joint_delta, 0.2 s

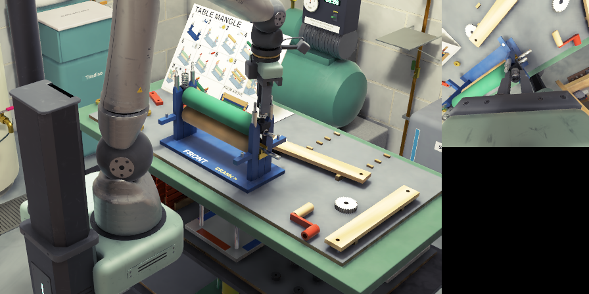R joints 43 3 38 119 -2 59 26, 420 -40 219, 1 0 -100, -50 -87 0, 19. Torso joints 527. Base. Camera -645 -963 904, 62 61 -50, 71 -70 2

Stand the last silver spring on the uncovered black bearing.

R498505500504496492503481 B500500500
